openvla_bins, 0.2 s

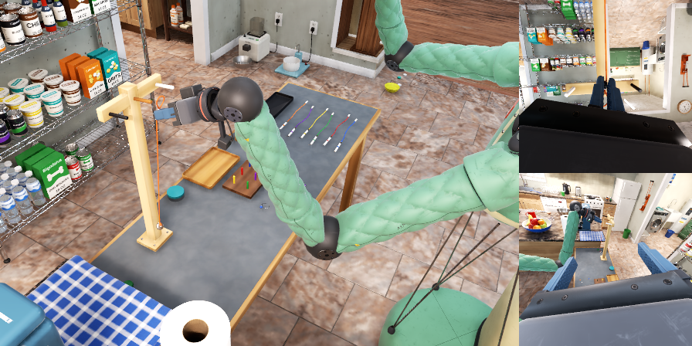R 217 -591 1208, -68 62 -39, -72 -67 19, 110. L -210 -128 960, -83 5 55, -51 32 -80, 7. Camera 985, 3 -77 -64

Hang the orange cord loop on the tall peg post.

128 128 128 128 128 128 255 120 127 130 128 128 128 1
